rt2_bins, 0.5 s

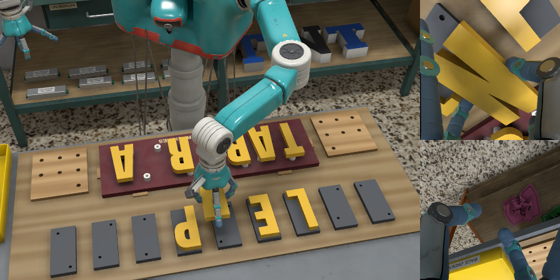R 412 -306 182, 2 2 -100, 53 85 3, 30, tips 0 -21 123, 96 0 108, 0 22 123, -96 0 108. L 574 398 93, -1 0 -100, 61 -79 -1, 51, tips 0 31 122, 81 0 120, 0 -34 123, -83 0 119. Base. Camera 1268 744 1115, -61 -31 -73, -46 89 0

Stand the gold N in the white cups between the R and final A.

0 128 128 128 128 128 128 194 128 128 128 128 128 128 128 128 128 128 128 128 100 37 128 129 128 129 181 128 128 128 128 128 128 128 128 128 131 128 130 128 128 128
